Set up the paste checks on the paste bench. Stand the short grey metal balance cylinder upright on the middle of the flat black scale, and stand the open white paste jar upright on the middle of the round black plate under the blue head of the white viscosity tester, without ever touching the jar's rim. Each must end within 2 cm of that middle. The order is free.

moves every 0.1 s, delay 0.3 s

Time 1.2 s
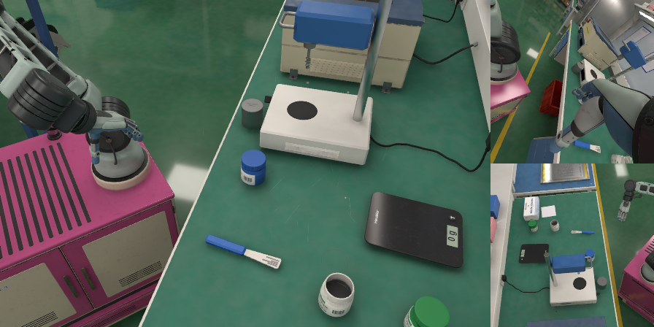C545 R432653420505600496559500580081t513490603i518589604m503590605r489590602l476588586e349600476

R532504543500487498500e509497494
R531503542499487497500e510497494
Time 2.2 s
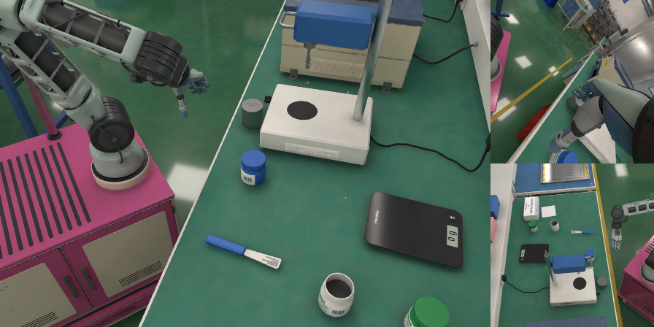C545 R468657465515599498516500599081t513490603i518589604m503590605r489590602l476588586e361596472

R531513539500487499500
R532516540500486499500
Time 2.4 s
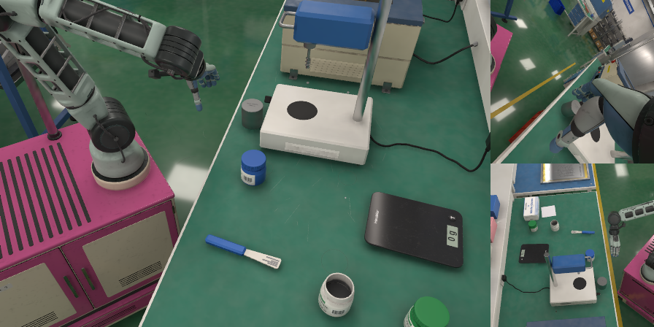C545 R475659474517599499505500600081t513490603i518589604m503590605r489590602l476588586e368593472

R531518538500485499500
R531521536500486500500
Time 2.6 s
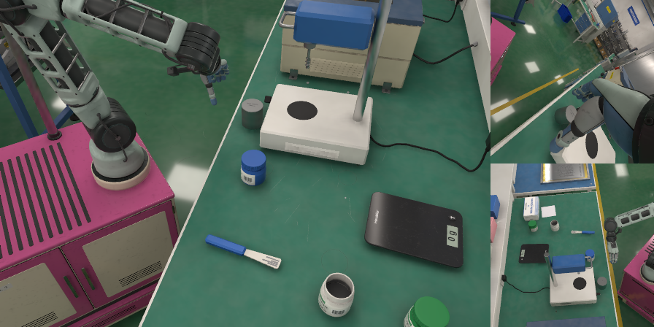C545 R482661482518598501495500600081t513490603i518589604m503590605r489590602l476588586e377591474

R528524531500488501500
R523526526500489500500
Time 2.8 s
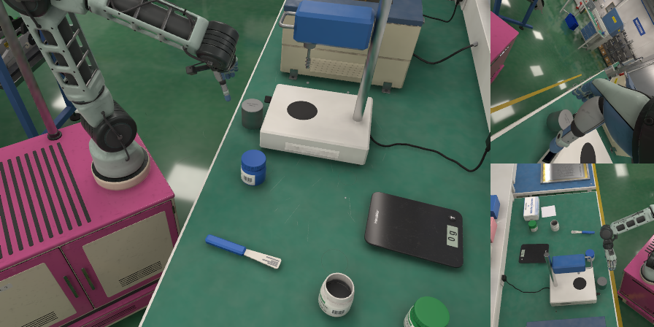C545 R490665491518598503484500599081t513490603i518589604m503590605r489590602l476588586e388589479

R515524517500493500500
R508519508500497500500
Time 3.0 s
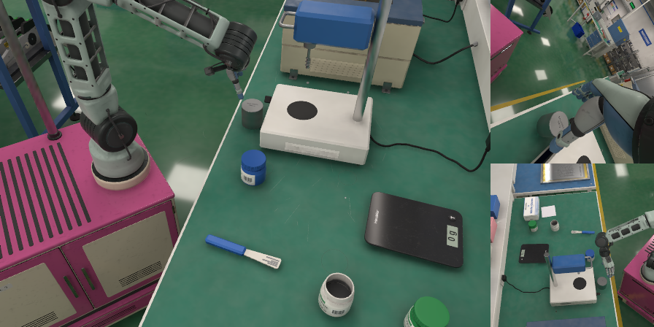C545 R497670498517598505474500597081t513490603i518589604m503590605r489590602l476588586e400587488

R503511502
R500504500
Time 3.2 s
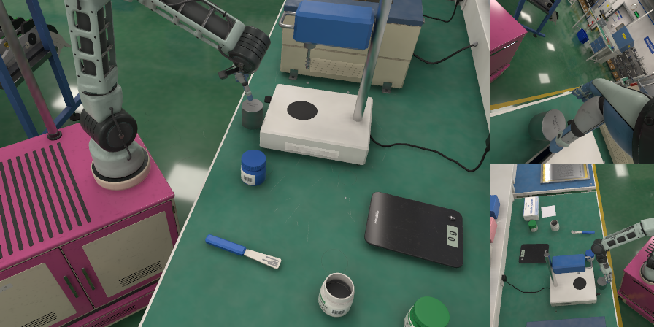C545 R501676503516598506467500594081t513490603i518589604m503590605r489590602l476588586e411588498

hold
hold
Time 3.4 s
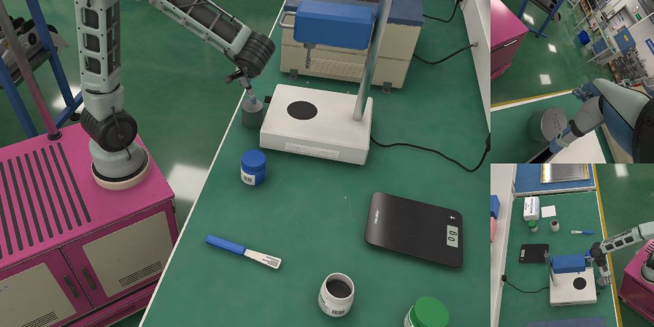C545 R503680505516599506466500594081t513490603i518589604m503590605r489590602l476588586e416589503

hold
hold
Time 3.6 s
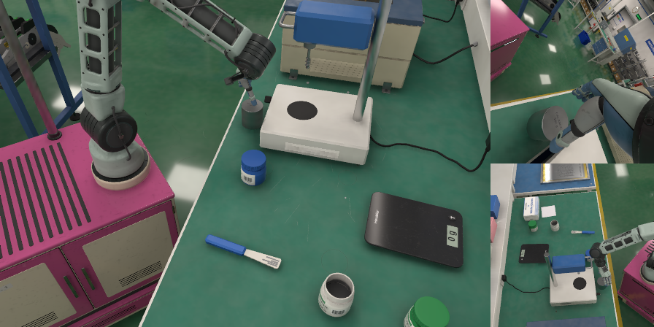C545 R503680505516598506466500594081t513490603i518589604m503590605r489590602l476588586e417589503

hold
R498498500
hold
R498498500
hold
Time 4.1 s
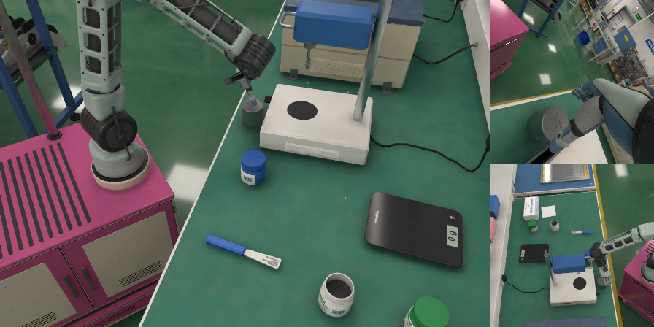C545 R503680505516598506466500594081t513490603i518589604m503590605r489590602l476588586e417589503

hold
R500504497
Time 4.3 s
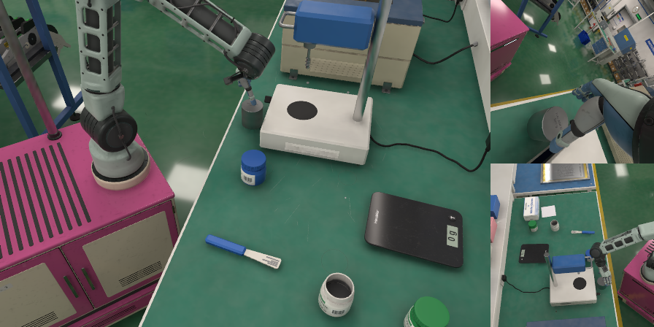C545 R503680505516598506466500594081t513490603i518589604m503590605r489590602l476588586e417589503

R500510494
R501518495
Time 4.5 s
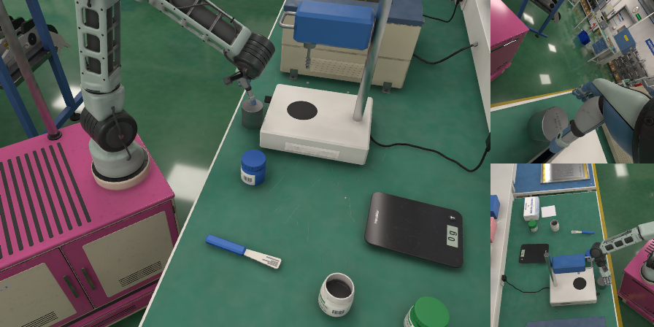C545 R502680505516598506466500594081t513490603i518589604m503590605r489590602l476588586e416589503

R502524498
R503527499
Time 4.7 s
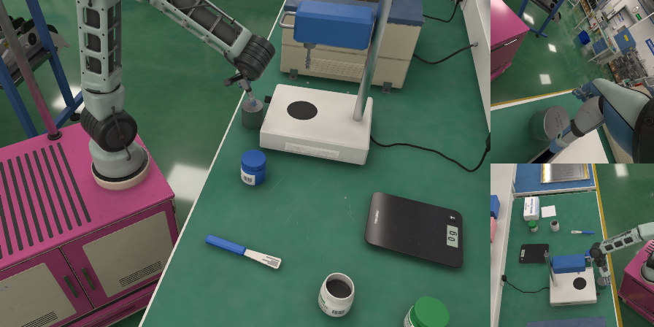C545 R503681504516598506466500594081t513490603i518589604m503590605r489590602l476588586e417589503

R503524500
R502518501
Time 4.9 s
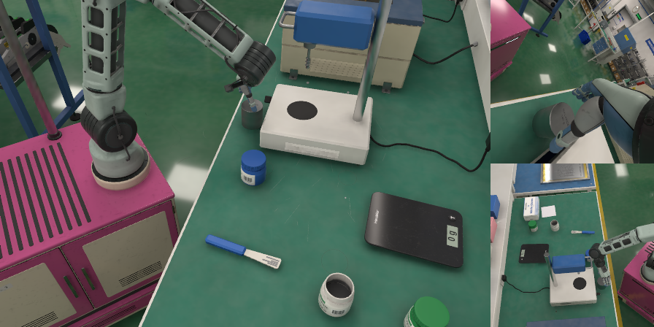C545 R503686503516598506466500594081t513490603i518589604m503590605r489590602l476588586e420589505

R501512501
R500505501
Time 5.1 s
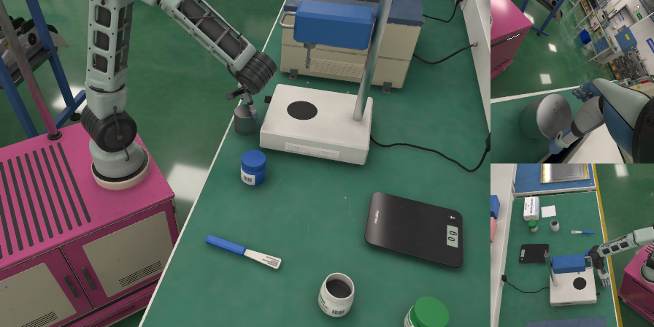C545 R504692503516598506466500594081t512489603i518589604m503590605r489590602l476588586e425591508

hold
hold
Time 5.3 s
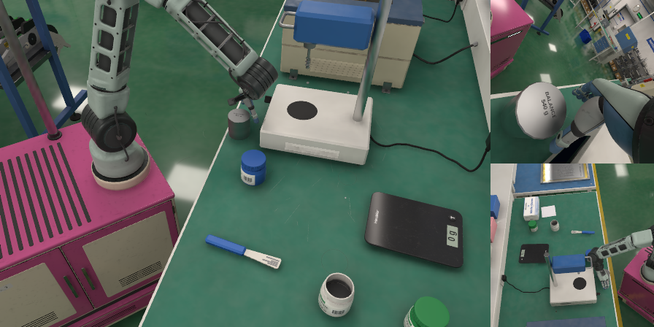C545 R505696503516598506466500594081t512489603i518589604m503590605r489590602l476588586e429592510

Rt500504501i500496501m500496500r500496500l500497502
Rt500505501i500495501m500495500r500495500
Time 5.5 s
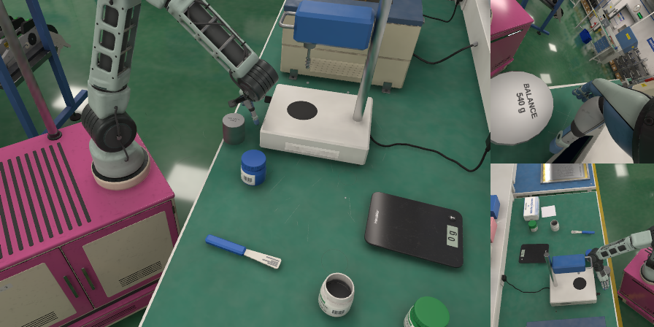C545 R505697503516598506466500594081t512489603i518589604m503590605r489590602l476588586e430592511

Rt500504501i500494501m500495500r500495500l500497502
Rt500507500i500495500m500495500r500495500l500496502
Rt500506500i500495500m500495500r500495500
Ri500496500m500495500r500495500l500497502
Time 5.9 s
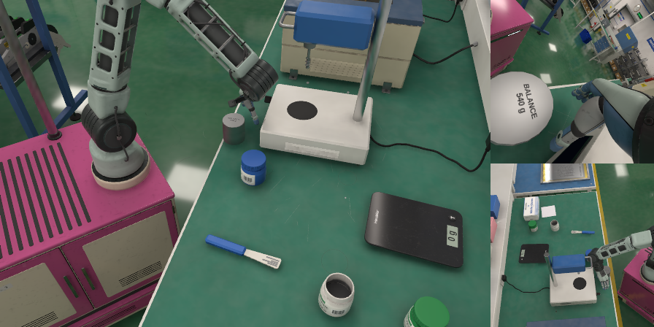C545 R505697503516598506466500594081t513492604i518585605m503587605r490587602l476586587e430592511

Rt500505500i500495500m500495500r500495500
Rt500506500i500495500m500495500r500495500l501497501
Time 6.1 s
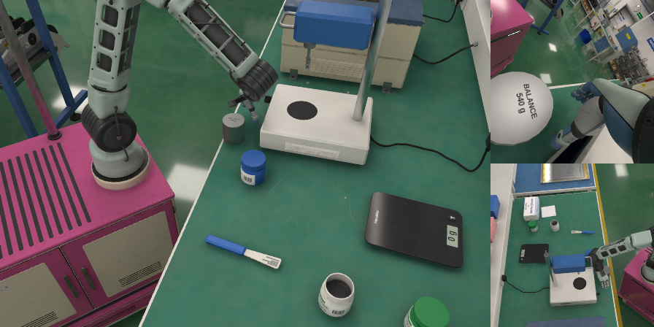C545 R505697503516598506466500594076t513495604i518582606m503584605r490584602l476584588e430592511

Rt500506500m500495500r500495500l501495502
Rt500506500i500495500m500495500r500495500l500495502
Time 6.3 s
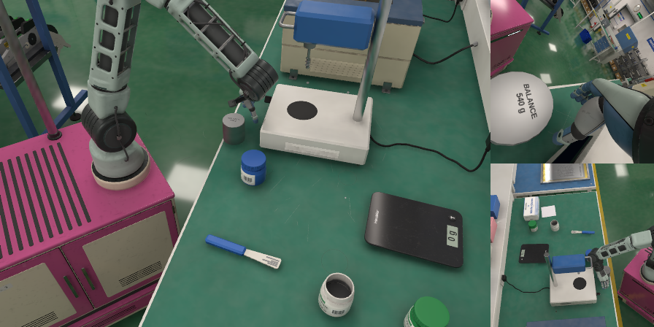C545 R505696503516598506466500594067t513499604i518579605m503580605r490580602l476582589e430592511

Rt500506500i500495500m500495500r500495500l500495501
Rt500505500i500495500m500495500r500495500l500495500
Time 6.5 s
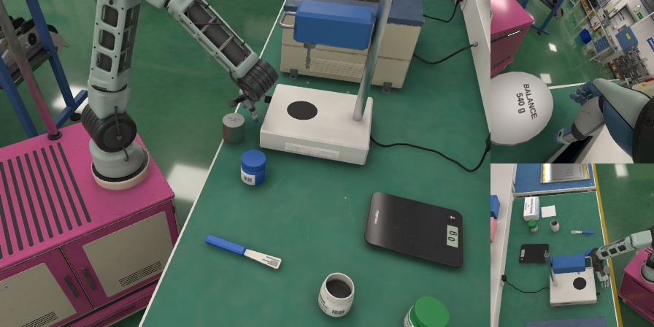C545 R505696503516598506466500594062t513502604i518576605m503578605r490578602l477579590e430592511

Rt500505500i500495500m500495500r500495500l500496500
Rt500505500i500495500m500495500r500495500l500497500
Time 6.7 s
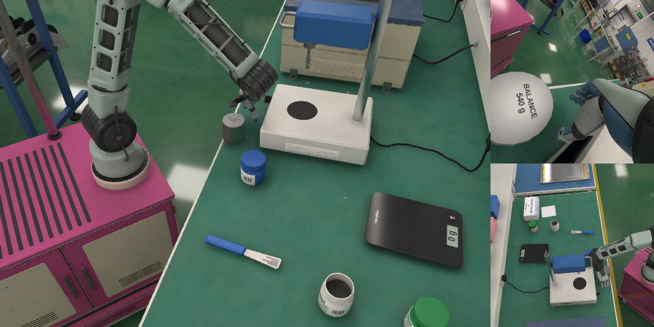C545 R505696503516598506466500594056t513505604i518574605m503575605r490575602l477576591e430592511

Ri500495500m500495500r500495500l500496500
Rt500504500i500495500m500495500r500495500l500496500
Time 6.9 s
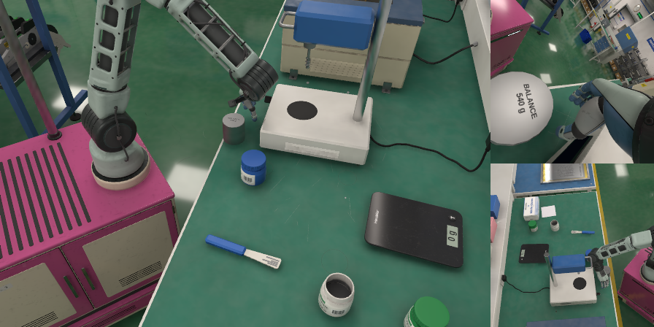C545 R505696503516598506466500594050t513509604i518570605m503572605r490572602l477572592e430592511

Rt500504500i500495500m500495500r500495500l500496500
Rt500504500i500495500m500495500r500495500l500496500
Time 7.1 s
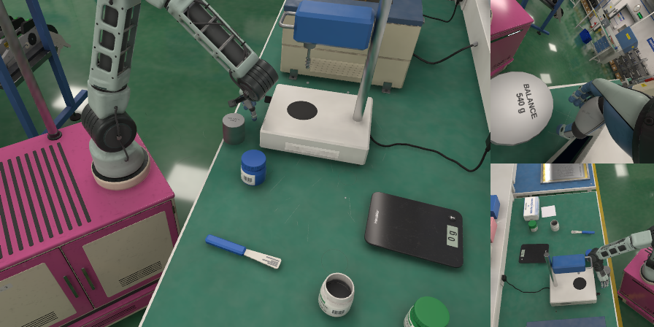C545 R505696503516598506466500594044t513511604i518567605m504569605r490569602l477570592e430592511

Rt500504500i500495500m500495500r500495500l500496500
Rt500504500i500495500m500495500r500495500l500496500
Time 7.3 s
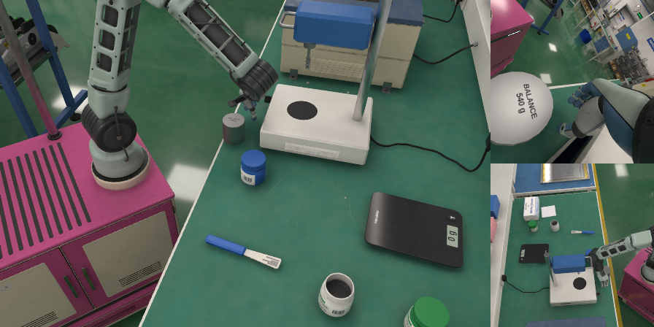C545 R505696503516598506466500594039t513514604i517565605m504566605r490566602l477567592e430592511

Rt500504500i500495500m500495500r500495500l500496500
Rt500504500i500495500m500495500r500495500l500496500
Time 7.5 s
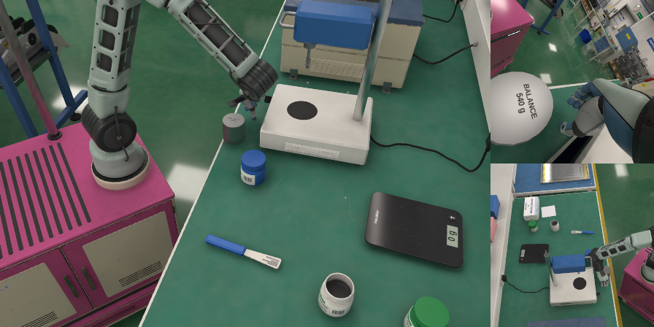C545 R505696503516598506466500594034t513516604i517561605m504563605r490563602l477565592e430592511

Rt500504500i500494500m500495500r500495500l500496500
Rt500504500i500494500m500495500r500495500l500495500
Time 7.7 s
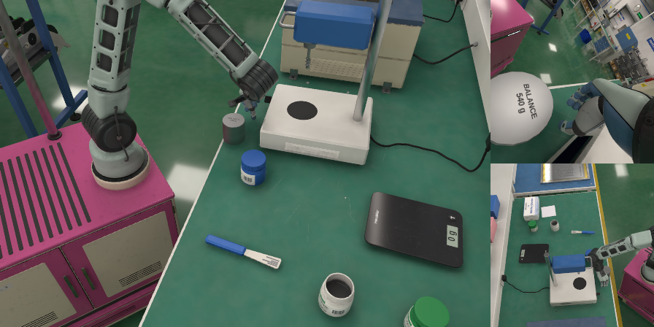C545 R505696503516598506466500594029t513518604i517558605m504560605r490560602l477563592e430592511

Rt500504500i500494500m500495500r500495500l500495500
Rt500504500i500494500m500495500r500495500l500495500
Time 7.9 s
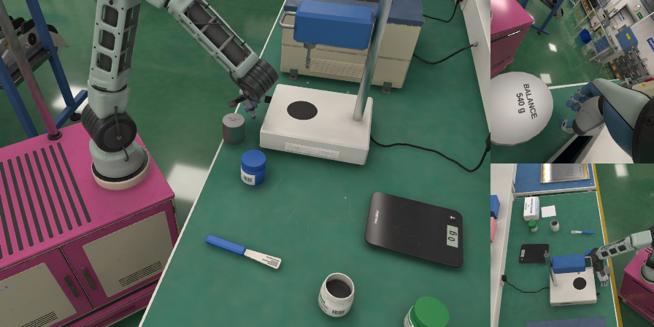C545 R505696503516598506466500594023t513520604i517555605m504557605r490557602l477560592e430592511

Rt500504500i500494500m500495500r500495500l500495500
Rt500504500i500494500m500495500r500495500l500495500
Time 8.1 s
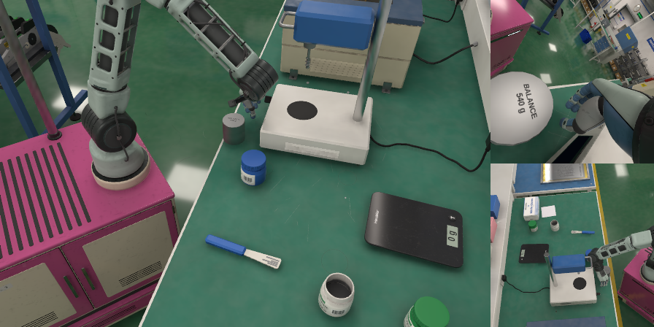C545 R505696503516598506466500594018t513523604i517552606m504554605r490554602l477558592e430592511

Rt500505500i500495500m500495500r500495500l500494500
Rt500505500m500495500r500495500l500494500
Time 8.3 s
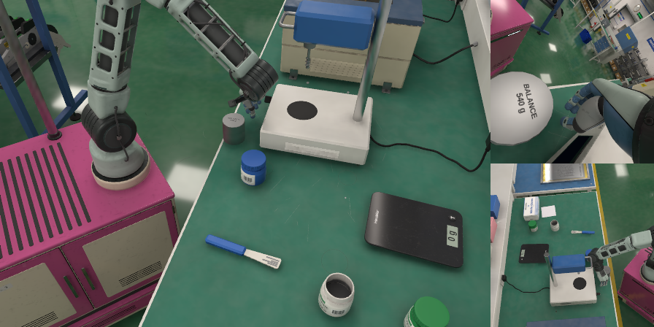C545 R505696503516598506466500594012t513525604i517549606m504551605r490551602l477554592e430592511

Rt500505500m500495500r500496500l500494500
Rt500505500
